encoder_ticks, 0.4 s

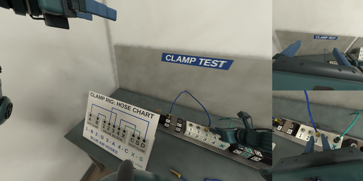R joints 62 110 -99 130 28 -25 61, 347 -447 129, 68 -2 -74, -1 -100 2, 24. L joints 82 32 -26 120 -111 78 28, 442 66 601, 67 -72 -18, -74 -68 -3, 110. Torso joints 455. Base. Camera 117 -8 579, 81 -7 -58, -9 -100 0
2753,3302,926,3530,2366,1767,2739,24,2986,2415,1750,3410,789,2937,2364,110,455,0,0,2048

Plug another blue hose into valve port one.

2673,3390,1101,3593,2461,1645,2548,24,2984,2415,1750,3410,789,2936,2364,110,456,0,0,2048
